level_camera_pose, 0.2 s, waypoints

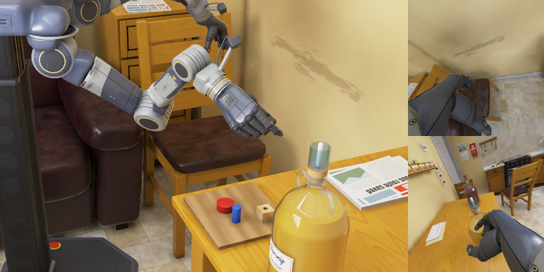R 172 605 1201, 79 61 12, 15 0 -99, 24, tips 15 20 124, 15 74 126, 7 44 74, -10 40 66, -21 39 60. L 55 679 1899, 3 100 -5, -61 -2 -80, 96, tips 15 12 123, 21 -106 124, 4 -106 125, -13 -107 122, -28 -104 102. Base. Camera 950, 1 47 88, 100 -2 0
R543651550579561512515500401024t500500500i500500500m500500500r500500500l500500500 L514670725503600495439498420096t500500500i500500500m500500500r500500500l500500500 B500500500

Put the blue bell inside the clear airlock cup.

R537661556578561512516500401025
